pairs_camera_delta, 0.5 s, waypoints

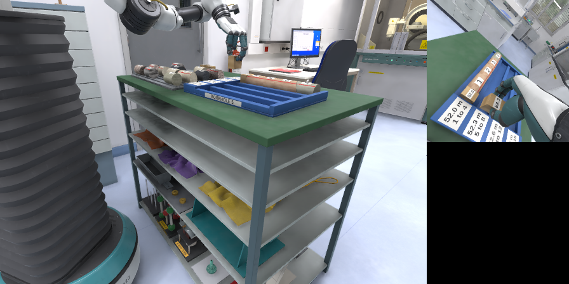R 83 -322 861, -1 91 41, 67 31 -67, 24, tips 15 27 124, 24 66 125, 7 66 125, -10 42 56, -22 42 51. Base. Camera 1060, 1 -91 -41

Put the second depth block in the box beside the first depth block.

position x=+2 y=-1 z=+9 rotation rx=-0.4 ry=+0.0 rz=+0.1 grip=-15 thumb thumb_x=+4 thumb_y=+32 thumb_z=-13 index index_x=-3 index_y=-17 index_z=-6 middle middle_x=-1 middle_y=-16 middle_z=-7 ring ring_x=+0 ring_y=-1 ring_z=+0 little little_x=+1 little_y=-1 little_z=+1 | base forward=-5 left=+1 turn_left=-1.3
